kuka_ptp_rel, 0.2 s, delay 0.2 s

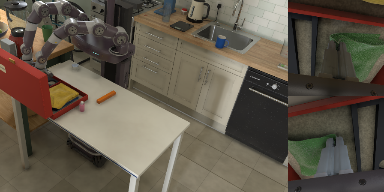R joints 8 51 22 86 25 20 -120, 487 -215 843, 6 14 -99, -100 1 -6, 4. L joints -35 66 9 68 8 28 -62, 488 -129 844, 8 -14 -99, 100 1 8, 5. Torso joints 769. Base. Camera 1520 1330 2048, -70 -42 -58, -59 80 12

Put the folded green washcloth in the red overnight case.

R: PTP_REL {A1 -0.04, A2 -0.51, A3 0.15, A4 0.46, A5 0.17, A6 -0.05, A7 -0.09}
R: GRIP(23.5)
L: PTP_REL {A1 0.16, A2 -0.46, A3 0.22, A4 0.41, A5 1.07, A6 -0.28, A7 -1.31}
L: GRIP(23.7)
